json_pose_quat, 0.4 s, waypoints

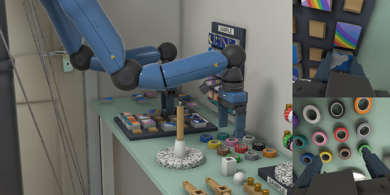R 549 -362 77, 0 0 -100, 0 -100 0, 94. L 494 37 31, 0 0 -100, 3 100 0, 41. Base. Camera -149 -1628 568, 31 91 -26, 95 -32 -1
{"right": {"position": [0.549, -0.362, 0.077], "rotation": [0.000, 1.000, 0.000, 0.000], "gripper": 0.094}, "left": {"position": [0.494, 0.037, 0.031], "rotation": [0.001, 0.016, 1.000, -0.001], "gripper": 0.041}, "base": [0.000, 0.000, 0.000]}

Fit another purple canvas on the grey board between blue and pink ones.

{"left": {"position": [0.494, 0.037, 0.045], "gripper": 0.056}}
